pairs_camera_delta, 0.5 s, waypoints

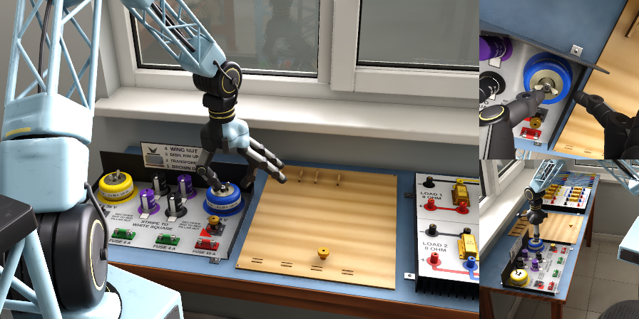R -22 54 1390, 9 85 52, 99 -11 0, 45, tips 0 -35 176, 30 125 157, 0 33 178, -30 124 158. Base. Camera 841, -4 -85 -52

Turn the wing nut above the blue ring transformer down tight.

position x=+9 y=-15 z=+25 rotation rx=+0.1 ry=+0.0 rz=+0.0 grip=+2 thumb thumb_x=+0 thumb_y=-1 thumb_z=+0 index index_x=+0 index_y=+0 index_z=+0 middle middle_x=+0 middle_y=+0 middle_z=+0 ring ring_x=+0 ring_y=+1 ring_z=-1 | base forward=+0 left=+0 turn_left=+0.0
